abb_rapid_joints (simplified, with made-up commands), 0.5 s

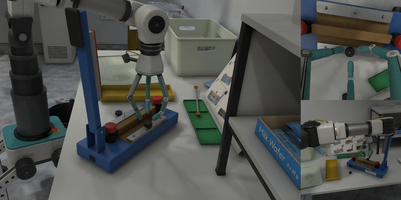R joints 92 113 -105 104 87 -74 -9, 244 -718 802, 0 1 -100, 100 2 0, 36, tips 0 -24 199, 21 12 200, -21 12 200. Torso joints 317. Base. Camera -184 -1440 1282, 46 76 -45, 87 -50 4
MoveAbsJ [91.7,112.6,-105.0,104.2,86.5,-73.5,-9.4], v10, fine, tool0;
g_MoveTo 35.9;
Set_thumb [0.0,-24.5,199.1];
Set_index [20.9,12.0,199.7];
Set_middle [-21.5,11.7,199.8];
Set_torso [316.6];
Set_base [0.0,0.0,0.0];

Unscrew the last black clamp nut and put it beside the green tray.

MoveAbsJ [90.4,112.4,-104.3,103.6,86.6,-72.5,-7.9], v20, fine, tool0;
g_MoveTo 35.6;
Set_thumb [0.0,-23.7,199.0];
Set_index [20.3,11.9,199.1];
Set_middle [-21.4,11.5,199.7];
Set_torso [312.3];
Set_base [0.1,0.2,0.0];
